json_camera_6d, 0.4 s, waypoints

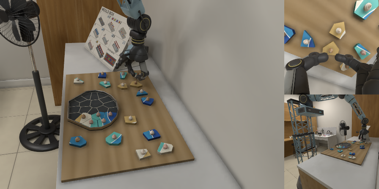R -32 -89 1156, -7 83 55, -64 -46 62, 16, tips 0 -21 158, 30 124 157, 0 19 161, -30 122 160. Base. Camera 615, 6 -84 -54
{"arm": {"position": [-0.032, -0.089, 1.156], "rotation": [-0.768, 0.309, -0.561, -0.637, -0.459, 0.619], "gripper": 0.016, "thumb": [0.000, -0.021, 0.158], "index": [0.030, 0.124, 0.157], "middle": [0.000, 0.019, 0.161], "ring": [-0.030, 0.122, 0.160]}, "base": [0.000, 0.000, 0.000]}

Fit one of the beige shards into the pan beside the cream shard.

{"arm": {"position": [-0.031, -0.076, 1.166], "rotation": [-0.771, 0.311, -0.556, -0.633, -0.462, 0.621], "gripper": 0.016, "thumb": [0.000, -0.021, 0.158], "index": [0.030, 0.124, 0.157], "middle": [0.000, 0.019, 0.161], "ring": [-0.030, 0.126, 0.156]}, "base": [0.000, 0.000, 0.000]}
